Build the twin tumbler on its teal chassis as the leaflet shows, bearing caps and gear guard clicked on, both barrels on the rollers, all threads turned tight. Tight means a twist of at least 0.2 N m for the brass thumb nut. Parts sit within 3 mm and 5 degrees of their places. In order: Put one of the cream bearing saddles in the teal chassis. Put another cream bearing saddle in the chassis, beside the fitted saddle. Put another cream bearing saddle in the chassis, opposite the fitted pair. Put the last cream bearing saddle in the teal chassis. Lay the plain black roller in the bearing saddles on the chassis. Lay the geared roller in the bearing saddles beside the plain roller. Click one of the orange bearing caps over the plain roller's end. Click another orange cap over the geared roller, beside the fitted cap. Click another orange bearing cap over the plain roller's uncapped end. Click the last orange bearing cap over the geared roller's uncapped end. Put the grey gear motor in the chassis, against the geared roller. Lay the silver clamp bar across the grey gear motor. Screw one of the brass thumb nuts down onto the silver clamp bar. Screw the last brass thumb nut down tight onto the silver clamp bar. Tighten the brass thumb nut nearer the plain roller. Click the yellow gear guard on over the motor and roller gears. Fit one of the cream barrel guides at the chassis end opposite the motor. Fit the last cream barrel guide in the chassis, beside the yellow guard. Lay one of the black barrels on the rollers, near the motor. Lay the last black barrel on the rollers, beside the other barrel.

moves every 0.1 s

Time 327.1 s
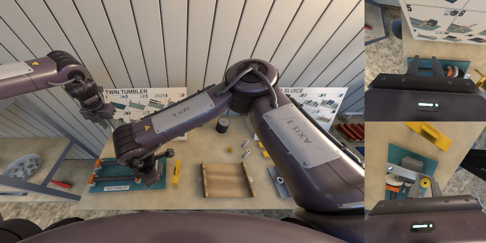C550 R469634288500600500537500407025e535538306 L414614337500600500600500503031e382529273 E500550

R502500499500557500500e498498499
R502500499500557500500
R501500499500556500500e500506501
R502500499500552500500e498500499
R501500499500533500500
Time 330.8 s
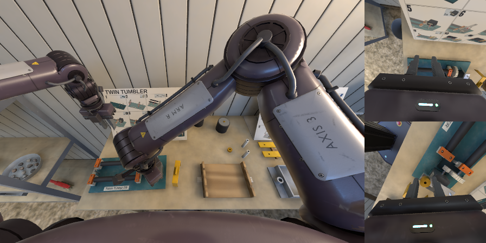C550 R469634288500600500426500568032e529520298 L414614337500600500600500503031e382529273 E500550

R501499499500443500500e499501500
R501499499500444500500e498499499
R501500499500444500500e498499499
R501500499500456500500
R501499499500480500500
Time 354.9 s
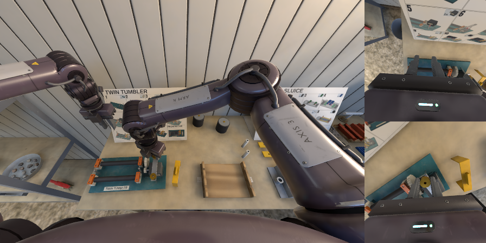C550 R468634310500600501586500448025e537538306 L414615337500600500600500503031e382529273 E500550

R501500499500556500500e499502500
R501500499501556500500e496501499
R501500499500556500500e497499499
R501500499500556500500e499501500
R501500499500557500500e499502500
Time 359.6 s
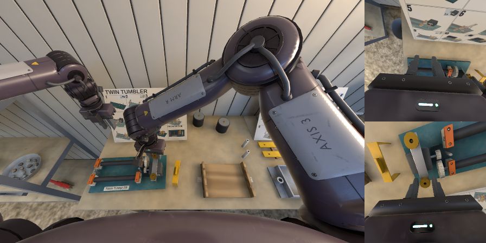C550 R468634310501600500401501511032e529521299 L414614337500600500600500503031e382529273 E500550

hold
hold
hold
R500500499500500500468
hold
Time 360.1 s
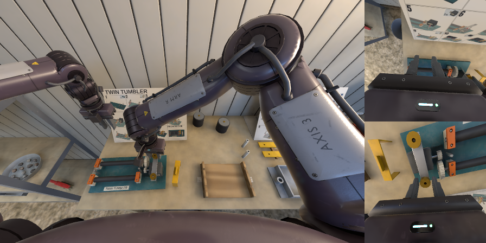C550 R468634309501600499400501509032e529521298 L414614337500600500600500503031e382529273 E500550

R501499499
hold
hold
hold
hold
hold
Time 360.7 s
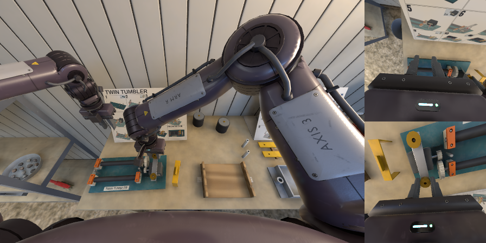C550 R468634310501600499400501509025e529521298 L414614337500600500600500503031e382529273 E500550

R501499499500513500500
R501500499500536500500
R501500499500551501500
R501499499500555500500
R501499499500556500500
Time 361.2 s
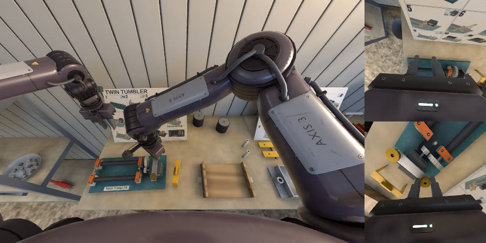C550 R468634309500600499429501570025e533527302 L414614337500600500600500503031e382529272 E500550

R501500499501556500500
R501500499501556500500
R501500499500555501500
R501500499500555501500
R501500499500556500500
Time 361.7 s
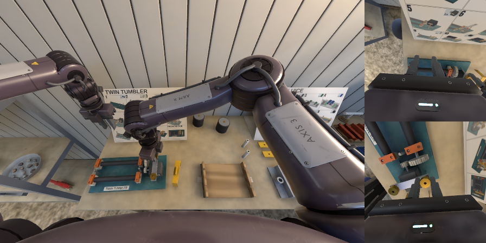C550 R468634310499600500528500596025e537537306 L414614337500600500600500503031e382529272 E500550

R501500499500556500500e499506501
R501500499501555500500e497499499
R501500499501555500500e497500499
R501500499500556500500e497499499
R501500499500556500500e496500499
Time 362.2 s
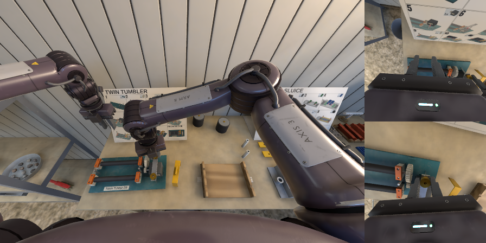C550 R468635310500600500598500520025e537538306 L414614337500600500600500503031e382529273 E500550

R501500498500556500500e497500499
R501500498500556500500e497500499
R501500498500555500500e498503500
R501500498500555500500e498502500
R501500499500556500500e498503500
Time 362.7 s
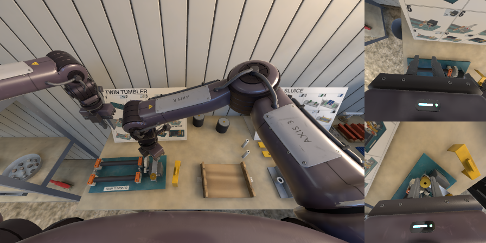C550 R468635310500600501564500423025e536539306 L414615337500600500600500503031e382529272 E500550

R501500499500556500500e496501499
R501500499500556500500e497499499
R501500499500556500500e499502500
R501500499500556500500e497499499
R501500499500555500500
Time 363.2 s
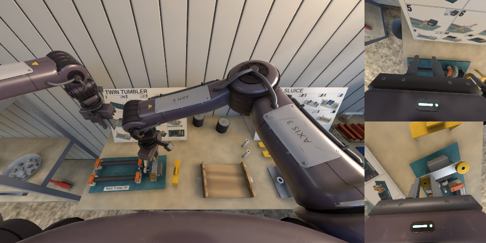C550 R468635310501600500462500407025e536538306 L414615337500600500600500503031e382529273 E500550

R501500499500555500500e500506501
R501500499500543500500e499502500
R501500499500520500500
hold
hold
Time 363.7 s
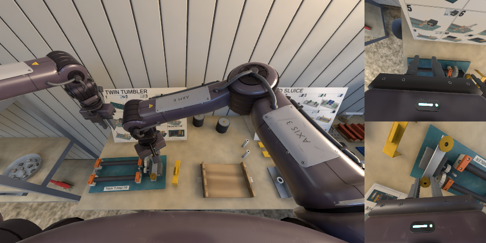C550 R468635310501600499417500445025e537540307 L414615337500600500600500503031e382529273 E500550

R501499499500500500510
R501499499500500500507
hold
hold
R501500499500496500500
R501500498501476500500
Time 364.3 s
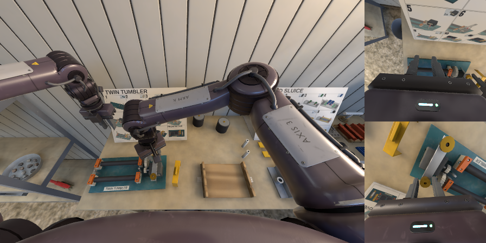C550 R468635310501600499421500438032e537540306 L414615337500600500600500503031e382529273 E500550

R501499499501455500500e493484495
R501499499500446500500
R501499499500445500500
R501499499500444500500e492482493
R502499499500444500500
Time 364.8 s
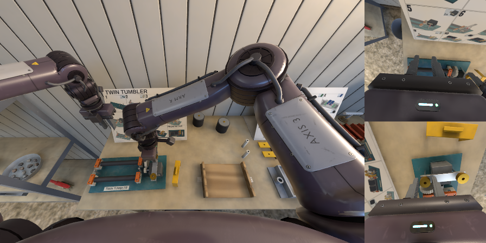C550 R468635310501600501514500401032e533530303 L414615337500600500600500503031e382529273 E500550

R502499499500444500500
R501499499500445500500e494490494
R501499499500445500500e497499498
R501499499500444500500e499501500
R501499499500444500500e499500500
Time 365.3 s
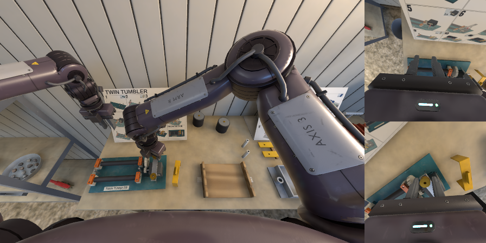C550 R468635310501600501594500465032e532526301 L414614337500600500600500503031e382529273 E500550

R501499499500444500500e499501500
R501500499500444500500e499501500
R501499499500445500500e499499499
R501499499500445500500e499501500
R501499499500444500500e500500500
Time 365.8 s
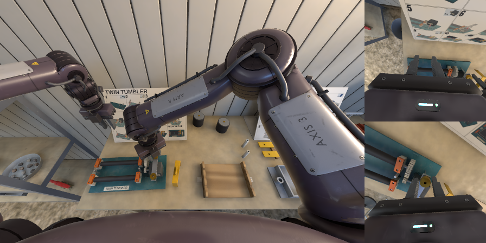C550 R468635310500600500575500566032e532525301 L414614337500600500600500503031e382529273 E500550

R501499499500444501500e500502501
R501500499500444500500e499501500
R501500499500444500500e498502500
R501499499500444500500e498502500
R501499498500445500500e499501500
